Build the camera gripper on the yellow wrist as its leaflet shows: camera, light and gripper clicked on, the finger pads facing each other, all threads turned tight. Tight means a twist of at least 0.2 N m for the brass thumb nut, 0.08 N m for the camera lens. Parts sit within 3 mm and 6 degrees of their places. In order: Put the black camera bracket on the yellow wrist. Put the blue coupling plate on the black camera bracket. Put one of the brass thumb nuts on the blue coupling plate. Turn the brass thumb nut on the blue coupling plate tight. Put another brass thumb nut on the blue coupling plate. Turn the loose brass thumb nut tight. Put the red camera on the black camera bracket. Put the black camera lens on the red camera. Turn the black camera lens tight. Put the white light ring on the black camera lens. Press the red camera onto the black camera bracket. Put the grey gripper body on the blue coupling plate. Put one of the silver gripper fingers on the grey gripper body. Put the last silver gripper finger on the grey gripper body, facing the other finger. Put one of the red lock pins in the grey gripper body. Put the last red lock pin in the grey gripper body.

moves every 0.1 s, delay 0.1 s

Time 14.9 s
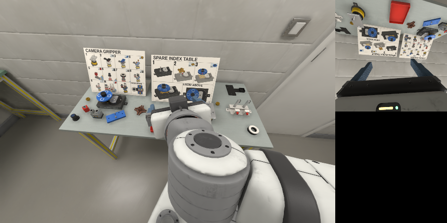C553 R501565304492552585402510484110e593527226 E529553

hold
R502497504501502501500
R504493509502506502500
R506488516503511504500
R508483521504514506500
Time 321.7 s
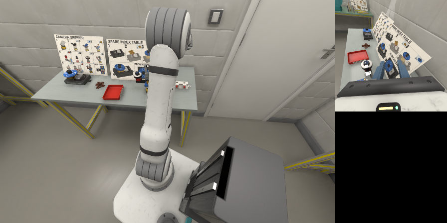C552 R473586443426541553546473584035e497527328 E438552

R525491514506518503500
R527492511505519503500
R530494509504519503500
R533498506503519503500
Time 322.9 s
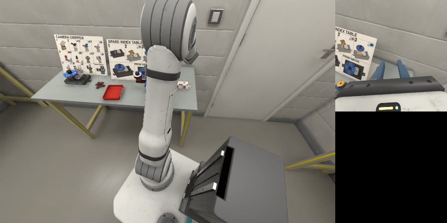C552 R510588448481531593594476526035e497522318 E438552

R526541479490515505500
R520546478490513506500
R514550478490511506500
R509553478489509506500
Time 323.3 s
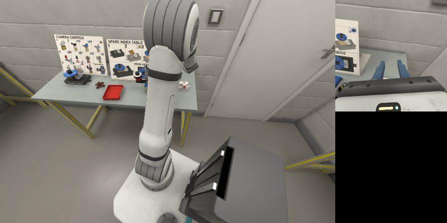C552 R523606439501543590599487506035e498523318 E438552

R506553477490507506500
R504550476490507506500
R503545476491506505500
R501535480493505504500
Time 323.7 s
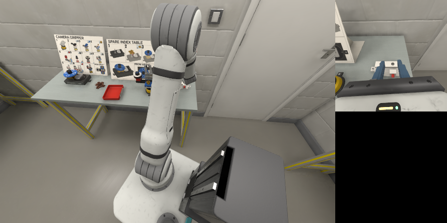C552 R526626430506555583600494497035e501526323 E438552

R501525486495503503500
R500512493497502501500
R500504497
hold
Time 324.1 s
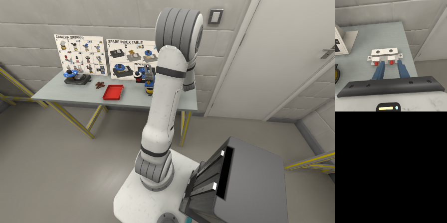C552 R526639423508563577600499491035e503528327 E438552

hold
hold
hold
R501509504498499501500
R501517507496499501500
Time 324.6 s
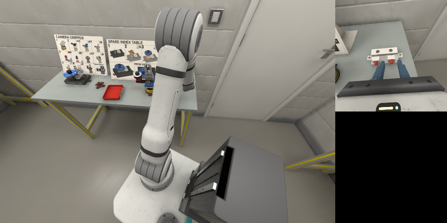C552 R526639423508563577600499490035e503527327 E438552

R501522508495499501500
R500519507497500501500
R501517506498500501500
R501514506
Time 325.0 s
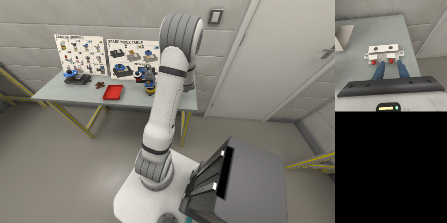C552 R527647426506567574600500492035e505532333 E438552

R501512505499500500500
R501510504
R501506503
hold
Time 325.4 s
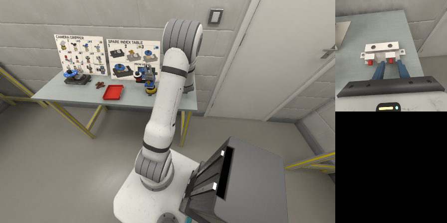C552 R527652428506568573600500492035e506535337 E438552

hold
R499500500500500500465
hold
hold
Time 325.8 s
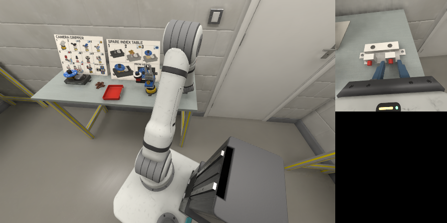C552 R527653428506568573600500491030e507536338 E438552

hold
hold
hold
hold
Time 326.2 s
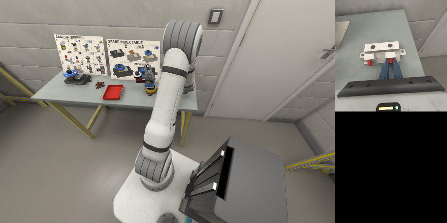C552 R527653428506568573600500491011e507536338 E438552

hold
R500499493
R499499486
R499496481
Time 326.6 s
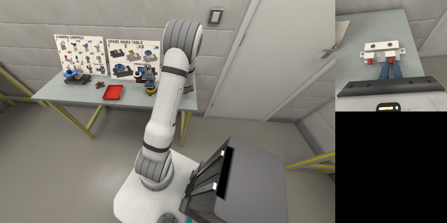C552 R527653426506568573600500492011e506535337 E438552

R499493480500501500500
R500485482498505499500
R501474485497509499500
R498463484495512501500
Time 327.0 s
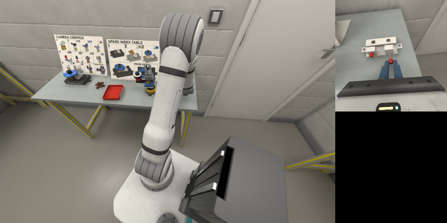C552 R527650419508569572599500489012e505531331 E438552

R492457481494514503500
R478457482495511505500
R464463486497507507500
R455470494500502507500
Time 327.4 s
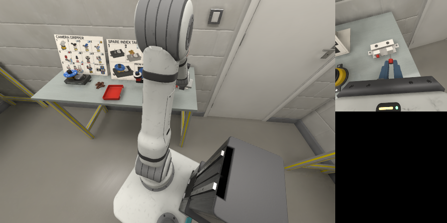C552 R521631411517574564596503471012e495521315 E438552

R448476500503499506500
R444481503506496504500
R442484504507495503500
R444488502506496500500
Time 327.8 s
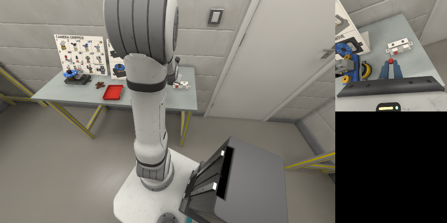C552 R500622410509572569596513474012e488517303 E438552

R447490500506497498500
R446492494505497496500
R448496487503498494500
R454501483499498493500
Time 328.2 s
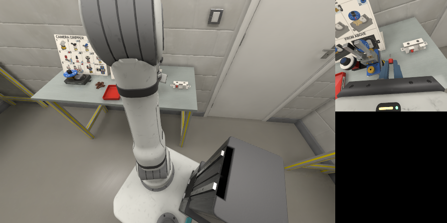C552 R481618409507567574597513479012e482516299 E438552

R455506481496497492500
R459507496495494493500
R465506519497491495500
R477505532499492498500
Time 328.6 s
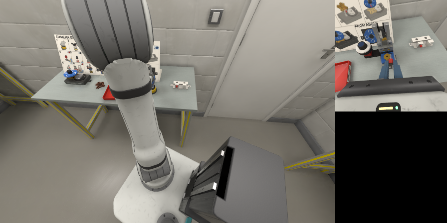C552 R460620405510568573599501486012e478516299 E438552

R490505528500495500500
R498503516
R501501507
hold
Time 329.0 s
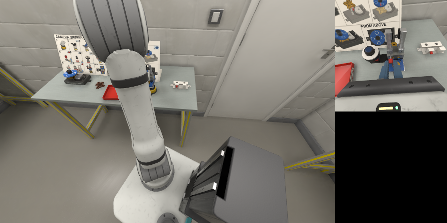C552 R456622414506568573600500492012e475518308 E438552

hold
hold
R500500500
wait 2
R499500501498500500500
R499501502497500500500
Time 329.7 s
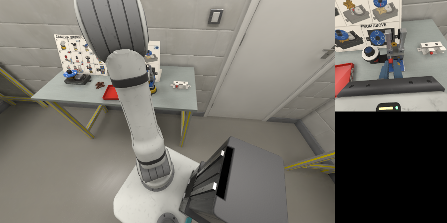C552 R456622414506568573600500492012e474518308 E438552

R499501502
hold
hold
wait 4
R500500502
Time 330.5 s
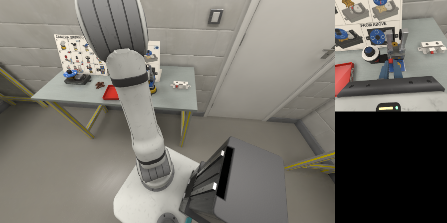C552 R455622415506570571600500492012e474519309 E438552

R501500504
R501500505499500500500
R501499504
R500500503
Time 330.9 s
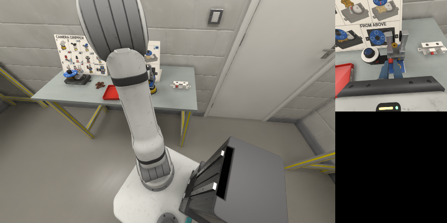C552 R456622416506570571600500492012e474519310 E438552

hold
hold
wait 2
R501500504
R501500508
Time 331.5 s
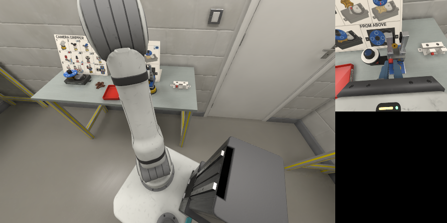C552 R456622417506570571600500492012e474519310 E438552

R501500509
R500500507
R500500504
hold
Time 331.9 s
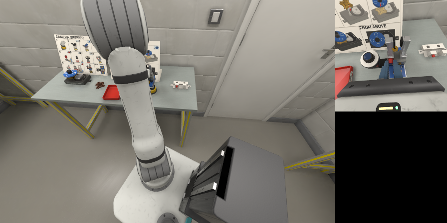C552 R456622420506570571600500492012e474520313 E438552

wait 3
R500500502500500500513
hold
hold
R500500501
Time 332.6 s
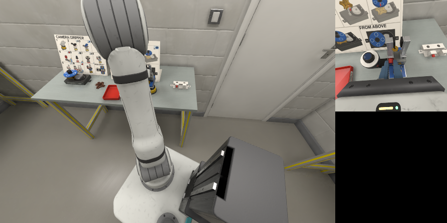C552 R456622420506570571600500492015e474520313 E438552

hold
hold
R500496499
R500490496
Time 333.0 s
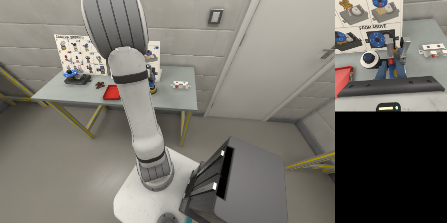C552 R456622421506570571600500492025e474520313 E438552

R500484493
R499481491
R499476492501500501500
R498471495502500501500
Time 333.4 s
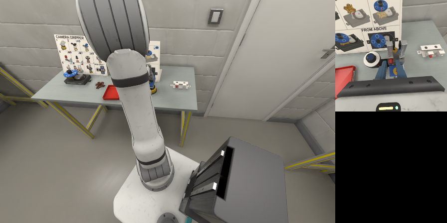C552 R456616418506570571600500492025e475518307 E438552

R499463502505500501510
R501456511509500502500
R510455518511501502500
R524462523512501501500
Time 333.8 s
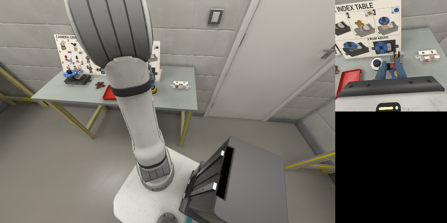C552 R455604418505566575600502492025e478516299 E438552

R533473524512501499500
R536483520510500499500
R535490515507500499500
R535496511504499498500
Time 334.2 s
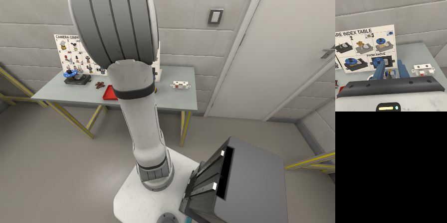C552 R467589428505552585600504492035e480516298 E438552

R535502507
R536507504500499498500
R538513501498500498500
R540520498496501497500
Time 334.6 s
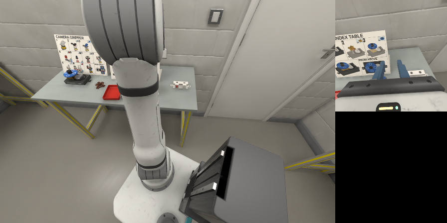C552 R482590431505550587600502493035e483516300 E438552

R541527496495502497500
R541533494494503497500
R538540494494503498500
R533545494495502498500
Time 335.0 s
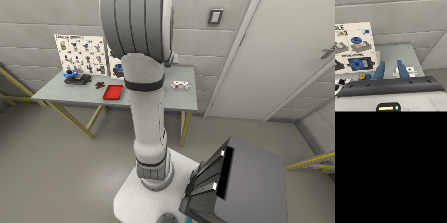C552 R499601430510556582599497490035e486517305 E438552

R526549493496501499500
R518552493497500500500
R510551492498499502500
R505550491498498503500
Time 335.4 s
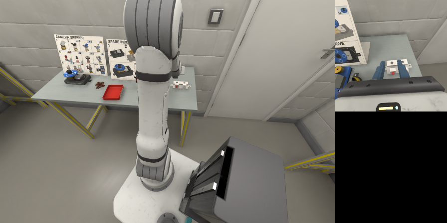C552 R510620428512560579599495489035e491521316 E438552

R502542490498498503500
R501532492499498503500
R499519494499499502500
R500508497
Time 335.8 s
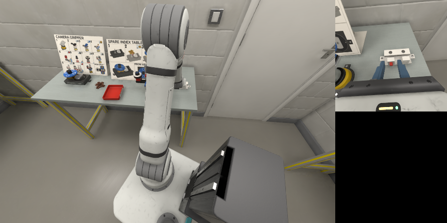C552 R512638424508563578600498491035e496526326 E438552

hold
R500500500
hold
hold
R500508504498500501500
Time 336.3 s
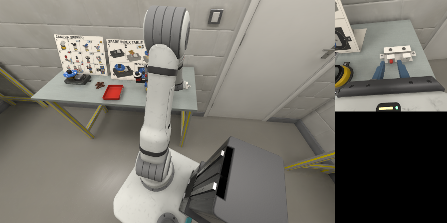C552 R512640424507563577600499492035e496527328 E438552

R500516507496500501500
R501520509496500501500
R501518508497500501500
R501515507498500500500
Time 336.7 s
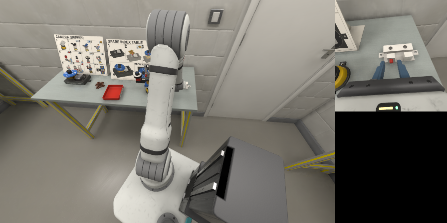C552 R512646426506567574600500492035e497530332 E438552

R500513506
R500511505
R500510504
R500506502
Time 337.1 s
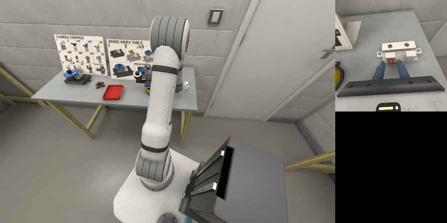C552 R512651428506568573600500492035e498533338 E438552

hold
hold
R500500500500500501465
hold
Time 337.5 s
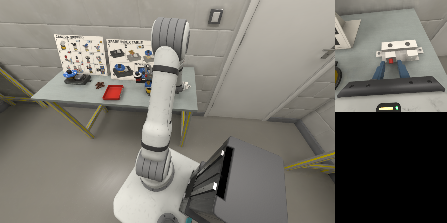C552 R512653429506568573600500492035e498534339 E438552

hold
R500499500
hold
hold
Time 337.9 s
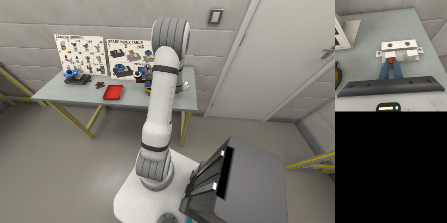C552 R512653429506568573600500492012e499535339 E438552

hold
hold
R499499494
R499499487
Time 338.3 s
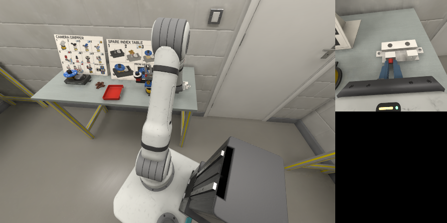C552 R512653429506568573600500492011e498534339 E438552

R498497481
R497494479499501499500
R493487480498503499500
R488480481498506499500
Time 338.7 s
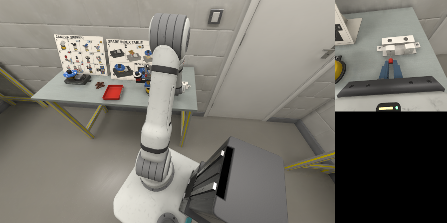C552 R511651421507568573600500491011e498531335 E438552

R479475479497507500500
R472472476496507501500
R465474478496504501500
R460479482
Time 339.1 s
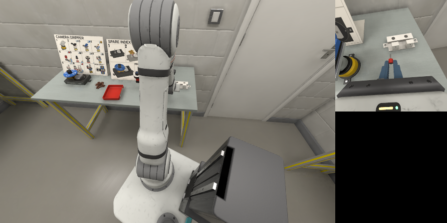C552 R501640412513571569598500482011e490523322 E438552

R459484488500499496500
R459485493501497493500
R457480499501496495500
R455474504502495500500
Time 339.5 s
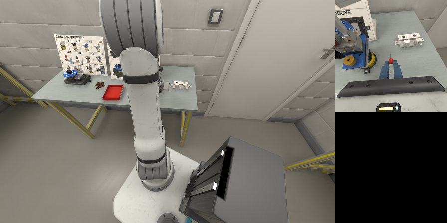C552 R486634407515571569598495483011e482519311 E438552

R456470506503494503500
R460472508503494505500
R473482513
R487494516501498502500
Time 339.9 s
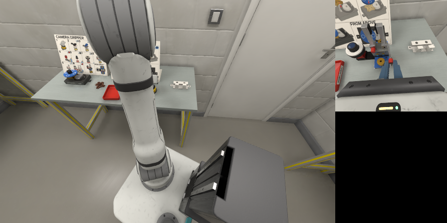C552 R468623409508568573600498491011e478517304 E438552

R496501512500499501500
hold
R500499500
hold
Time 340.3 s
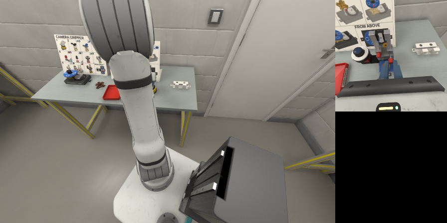C552 R464622414505568573600500493011e478518306 E438552

hold
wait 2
R500501502502500500500
R500502503503500500500
R499502502503500500500
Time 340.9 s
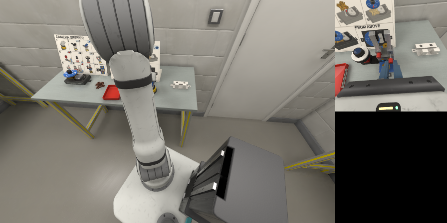C552 R465622414505567574600500493011e478518307 E438552

hold
R500500500
hold
hold
hold
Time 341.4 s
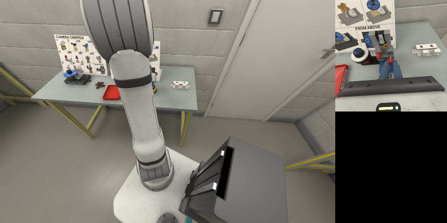C552 R464622414505566575600500493011e477518308 E438552

hold
R500500502
R500500503
R501500504
R501500504
hold
